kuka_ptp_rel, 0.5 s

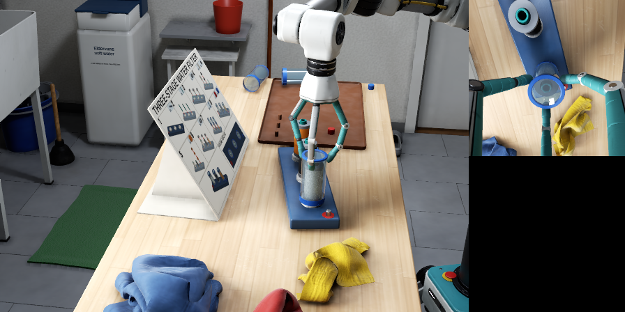R joints 109 -7 -104 47 -69 88 108, 613 179 962, 0 0 -100, -56 83 0, 50, tips 0 -32 199, 27 15 199, -28 15 199. Torso joints 282. Base. Camera 1021 1438 1642, -16 -88 -46, -98 18 0

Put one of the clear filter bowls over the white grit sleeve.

PTP_REL {A1 0.73, A2 -0.30, A3 -1.91, A4 -0.17, A5 1.98, A6 -0.78, A7 40.72}
GRIP(35.3)
